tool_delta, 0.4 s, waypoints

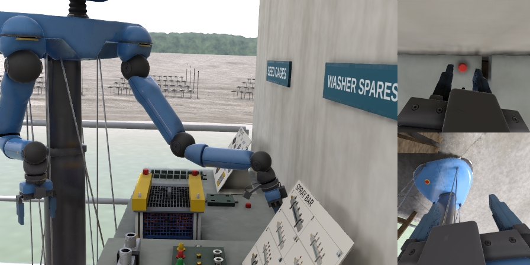R -527 547 1365, 0 100 0, -77 0 -64, 94. L 315 549 1417, 40 92 -5, -15 0 -99, 40. Base. Camera 1459, 1 17 99, 100 -4 0

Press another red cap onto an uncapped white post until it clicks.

R500501500 L503501503500500499500 B500500500
